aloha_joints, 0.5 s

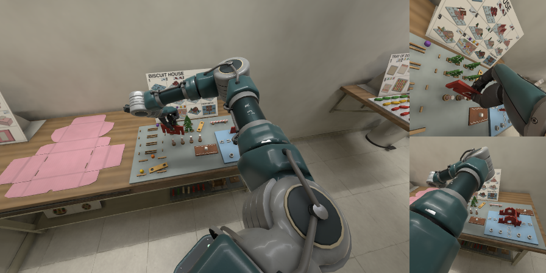R joints 98 40 -113 89 64 -96 104, 582 -272 149, -21 -13 -97, 53 -85 0, 3, tips 15 35 125, 24 52 126, 7 54 125, -10 41 59, -21 41 53. Torso joints 709. Base. Head -43 49. Camera 112 -57 628, 48 -45 -75, -68 -73 0
[1.707, 0.704, -1.970, 1.560, 1.117, -1.673, 1.812, 0.03, 0.015, 0.035, 0.125, 0.024, 0.052, 0.126, 0.007, 0.054, 0.125, -0.010, 0.041, 0.059, -0.021, 0.041, 0.053, 0.709, 0.000, 0.000, 0.000, -0.750, 0.849]

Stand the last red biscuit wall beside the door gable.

[1.751, 0.947, -1.987, 1.661, 1.199, -1.814, 1.997, 0.00, 0.016, 0.043, 0.123, 0.023, 0.046, 0.124, 0.006, 0.051, 0.124, -0.010, 0.041, 0.059, -0.021, 0.041, 0.053, 0.706, 0.000, 0.000, 0.000, -0.748, 0.849]
